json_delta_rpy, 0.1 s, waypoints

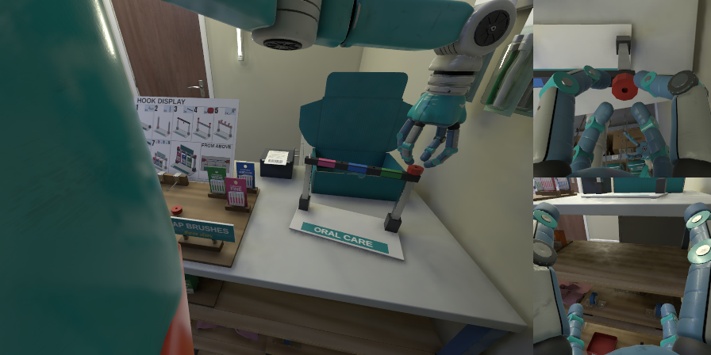R 301 -62 815, 48 88 5, 62 -30 -73, 126, tips 0 -73 123, 72 0 123, 0 72 123, -72 0 123. L 594 222 1054, 0 0 -100, 98 -18 0, 31, tips 0 23 123, 23 0 122, 0 -21 121, -22 0 122. Base. Head 57 30. Camera 125 76 1227, 47 73 -50, 84 -54 0

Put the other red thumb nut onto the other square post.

{"right": {"position": {"x": 0.4, "y": -0.1, "z": -0.2}, "rotation": {"roll": 0.1, "pitch": -0.1, "yaw": 0.2}, "index": {"index_x": -0.1, "index_y": 0.0, "index_z": 0.0}, "middle": {"middle_x": 0.0, "middle_y": -0.1, "middle_z": 0.0}}, "left": {"position": {"x": -0.2, "y": -0.5, "z": 5.0}, "grip": 0.26, "thumb": {"thumb_x": 0.0, "thumb_y": 0.5, "thumb_z": 0.0}, "index": {"index_x": 1.0, "index_y": 0.0, "index_z": 0.0}, "middle": {"middle_x": 0.0, "middle_y": -1.5, "middle_z": 1.0}, "ring": {"ring_x": -1.1, "ring_y": 0.0, "ring_z": 0.0}}, "head": {"pan": -1.1, "tilt": -0.1}}
